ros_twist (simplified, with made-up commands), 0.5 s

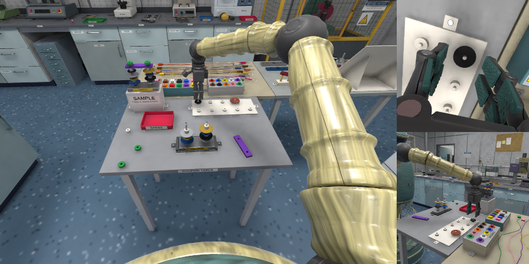R 965 -266 75, 0 1 -100, 97 -23 0, 53. Camera 131 -24 595, 70 -20 -68, -28 -96 0

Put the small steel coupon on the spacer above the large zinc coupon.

twist: {linear: {x: 0.003, y: -0.002, z: -0.015}, angular: {x: 0.00, y: 0.00, z: 0.00}}
gripper: {position: 0.053}
